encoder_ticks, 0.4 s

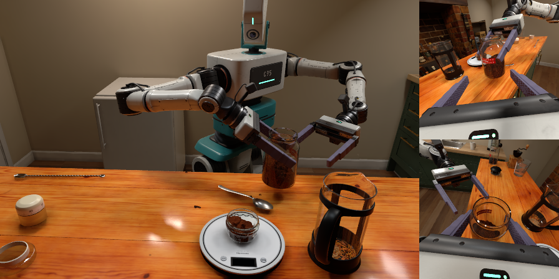R joints 109 95 -98 116 -65 49 -26, 487 -324 131, 62 54 -57, 65 -76 0, 96. L joints 93 9 -106 73 -1 30 -90, 500 -224 102, -5 -96 -28, -100 6 0, 124. Torso joints 358. Camera 900 -990 524, -67 61 -42, 67 74 0
3284,3128,928,3366,1304,2600,1751,96,3109,2153,841,2874,2042,2393,1028,124,358

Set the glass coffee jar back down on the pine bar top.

3384,3305,909,3367,1333,2741,1661,86,3116,2166,830,2886,2061,2398,1012,124,360
